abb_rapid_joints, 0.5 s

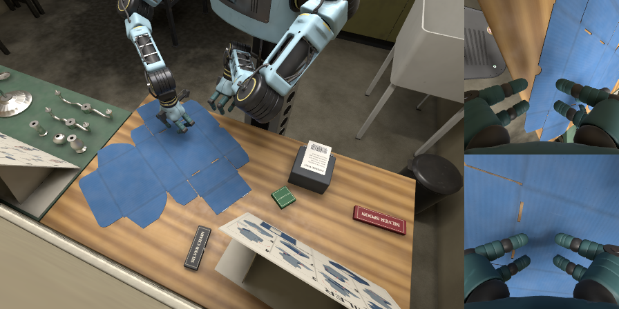R joints 43 32 -83 101 50 -77 -28, 361 -77 26, -2 6 -100, -14 99 6, 32, tips 19 -24 109, 19 24 109, -19 24 110, -19 -24 109. L joints 56 1 -126 116 24 -101 -40, 212 2 54, 47 7 -88, 87 12 48, 35, tips 19 26 110, 19 -25 110, -19 -25 110, -19 26 110. Torso joints 788. Base. Camera 662 478 776, -40 -37 -84, -69 73 0
T_ROB_R: MoveAbsJ [43.3,32.4,-82.6,101.0,49.9,-77.2,-28.4], vmax, fine, tool0;
T_ROB_R: g_MoveTo 32.3;
T_ROB_R: Set_thumb [18.7,-24.3,109.1];
T_ROB_R: Set_index [18.6,24.2,109.5];
T_ROB_R: Set_middle [-18.6,24.2,109.7];
T_ROB_R: Set_ring [-18.6,-24.3,109.5];
T_ROB_L: MoveAbsJ [55.8,1.3,-126.2,116.4,24.1,-100.6,-40.5], vmax, fine, tool0;
T_ROB_L: g_MoveTo 34.7;
T_ROB_L: Set_thumb [18.6,25.5,109.9];
T_ROB_L: Set_index [18.6,-25.4,110.2];
T_ROB_L: Set_middle [-18.6,-25.5,110.2];
T_ROB_L: Set_ring [-18.6,25.7,110.1];
Set_torso [787.9];
Set_base [0.0,0.0,0.0];

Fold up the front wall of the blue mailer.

T_ROB_R: MoveAbsJ [41.8,23.0,-83.5,97.2,46.2,-78.3,-21.5], vmax, fine, tool0;
T_ROB_R: g_MoveTo 32.9;
T_ROB_R: Set_thumb [18.7,-24.4,109.0];
T_ROB_R: Set_index [18.6,24.8,109.7];
T_ROB_R: Set_middle [-18.6,24.1,109.5];
T_ROB_R: Set_ring [-18.6,-25.1,109.7];
T_ROB_L: MoveAbsJ [50.8,-2.0,-131.0,115.0,20.5,-102.3,-37.5], vmax, fine, tool0;
T_ROB_L: g_MoveTo 34.9;
T_ROB_L: Set_thumb [18.6,25.7,109.9];
T_ROB_L: Set_index [18.6,-25.9,110.3];
T_ROB_L: Set_middle [-18.6,-25.9,110.3];
T_ROB_L: Set_ring [-18.6,26.1,110.2];
Set_base [0.2,0.1,0.0];
